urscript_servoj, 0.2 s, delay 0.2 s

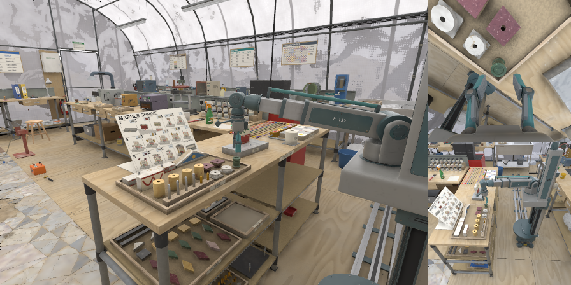R joints -22 98 67 74 0 -98 156, 603 219 972, 0 0 -100, 72 -69 0, 54. Torso joints 621. Base. Camera -16 1086 1294, 64 -72 -27, -75 -66 0
servoj([-0.3787, 1.7177, 0.067, 0.074, -0.0040, -1.7186, 2.7160])
rq_move(112)
set_torso([0.621])
set_base([0.000, 0.000, 0.0000])

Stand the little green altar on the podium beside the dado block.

servoj([-0.3824, 1.6964, 0.066, 0.073, 0.0007, -1.6972, 2.7195])
set_base([0.000, 0.000, 0.0001])
